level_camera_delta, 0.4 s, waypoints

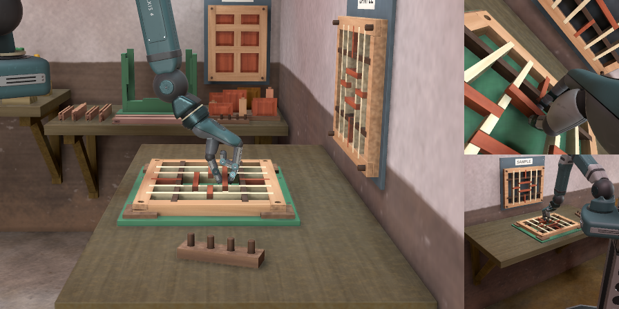R -12 375 1396, 2 100 -7, 100 -3 -7, 1, tips 16 35 124, 16 57 126, 6 45 62. Base. Camera 413, 0 22 97, 100 -1 0

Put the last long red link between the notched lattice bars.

R500499493499500500499t501511496i502488495m500500500
